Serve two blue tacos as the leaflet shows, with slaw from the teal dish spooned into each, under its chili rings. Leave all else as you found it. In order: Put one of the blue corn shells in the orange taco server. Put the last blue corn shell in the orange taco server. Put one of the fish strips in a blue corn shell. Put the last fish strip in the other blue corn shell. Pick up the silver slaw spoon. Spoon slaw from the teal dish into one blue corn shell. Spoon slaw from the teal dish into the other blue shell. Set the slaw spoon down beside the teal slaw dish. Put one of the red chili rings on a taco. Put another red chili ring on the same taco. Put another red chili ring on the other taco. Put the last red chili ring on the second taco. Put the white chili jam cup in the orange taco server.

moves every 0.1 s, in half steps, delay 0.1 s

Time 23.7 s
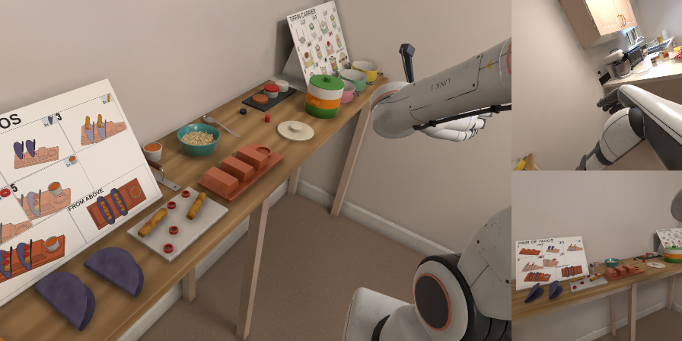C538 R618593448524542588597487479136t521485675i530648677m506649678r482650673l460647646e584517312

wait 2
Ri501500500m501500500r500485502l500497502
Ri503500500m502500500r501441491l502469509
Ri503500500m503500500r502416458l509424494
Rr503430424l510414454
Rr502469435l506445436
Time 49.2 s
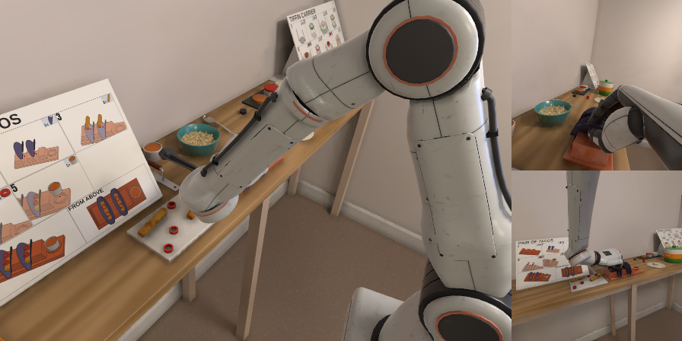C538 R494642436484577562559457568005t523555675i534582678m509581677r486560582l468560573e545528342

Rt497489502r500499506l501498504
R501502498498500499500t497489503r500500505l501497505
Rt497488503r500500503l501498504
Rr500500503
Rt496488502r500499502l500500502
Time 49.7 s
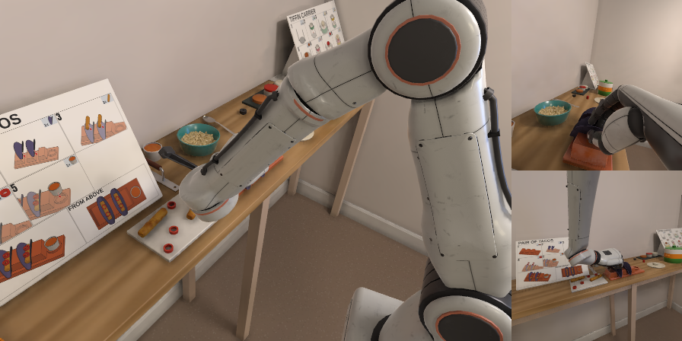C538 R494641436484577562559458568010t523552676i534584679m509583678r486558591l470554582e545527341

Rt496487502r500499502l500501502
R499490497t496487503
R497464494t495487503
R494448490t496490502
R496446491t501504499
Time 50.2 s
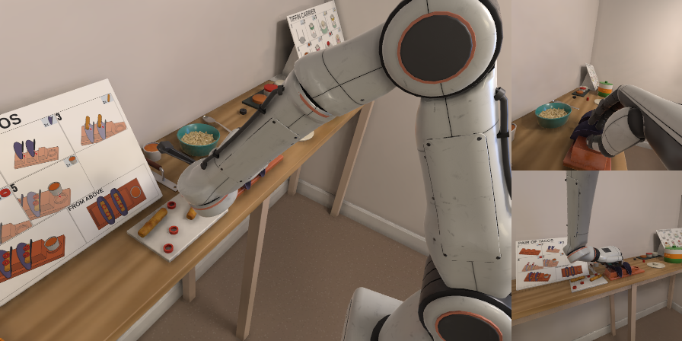C538 R494637435484577561559458569023t519540678i534584678m509583678r486557593l470555585e547526340

R497462494t503509498
R499482497
Rt501505499
hold
hold
Rt500499501i499503501m500499500
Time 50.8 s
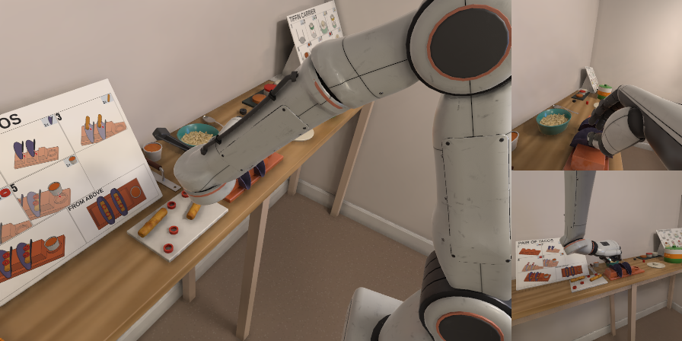C538 R493630434485578561559458569014t521549676i534584678m509583678r486557593l470555585e552523337

Rt500485503i499519503m499490491
Rt499463504i497540504m498476465
Rt501451501i494552499m500478442
Rt501453496i490543494m501492445
Rt501470495i492524494m502501468
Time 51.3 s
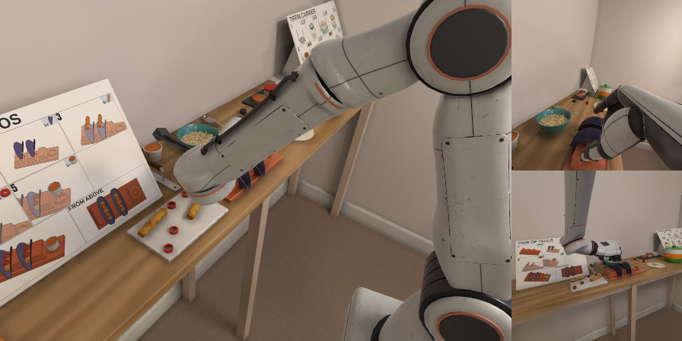C538 R493630434485577561559458568068t521506680i529633681m507558628r486557593l470555585e552523337

Rt500485496i494509496m501501489
Rm500501495
hold
R506496497i500501500
R527480483
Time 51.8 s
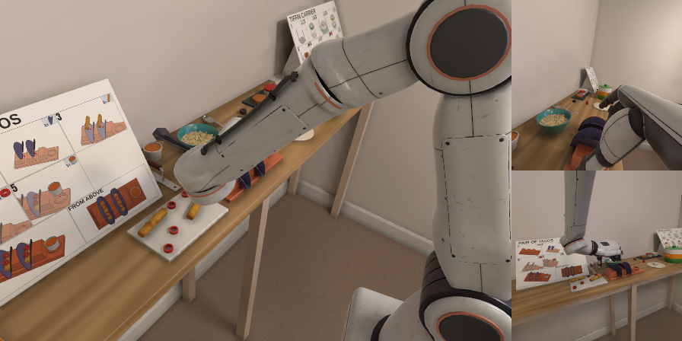C538 R493630434485578561559458569100t521484675i521648676m509562606r486557593l470555585e552523337

R547464466
R551464463
R539474473
R523486487
hold
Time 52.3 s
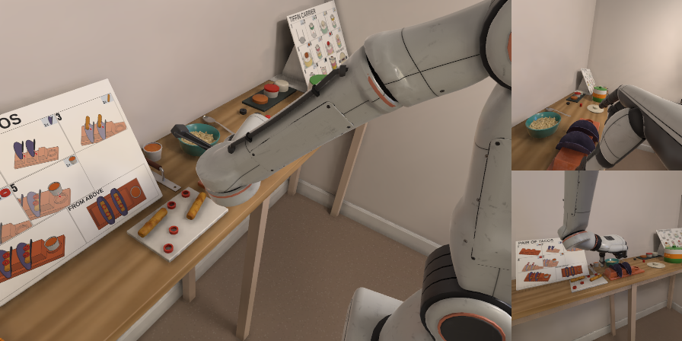C538 R503623426484577561559458569100t521484675i522648676m509562606r486557593l470555585e564519330

hold
hold
hold
B498498500
B493491500
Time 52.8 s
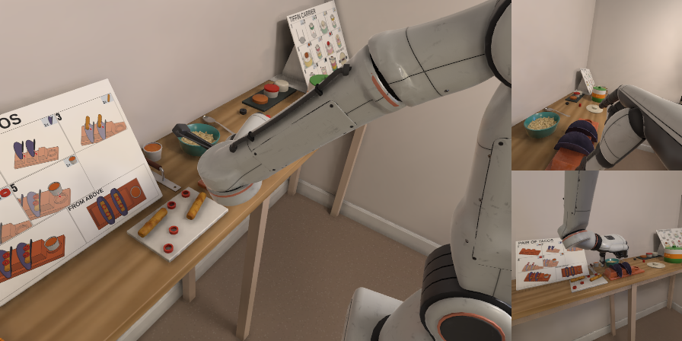C538 R503623426485577561559458569100t521484675i522648676m509562606r486557593l470555585e565519330

B485480500
R505498503 B477470500
B471462500
B467456500
B464452501
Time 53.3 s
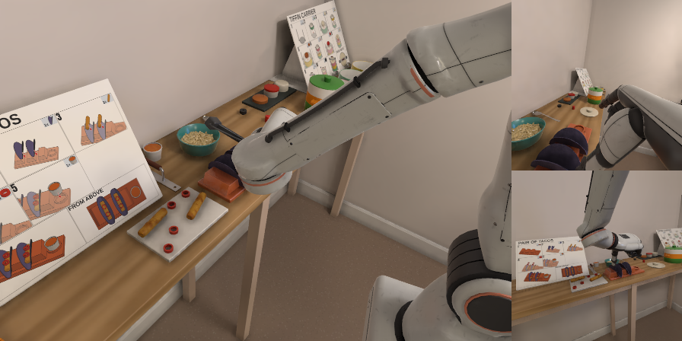C538 R519623436485577561559457568100t521484675i522648676m509562606r486557593l470555585e578519338

B462450501
B462450500
B464453500
B468457500
B472463500
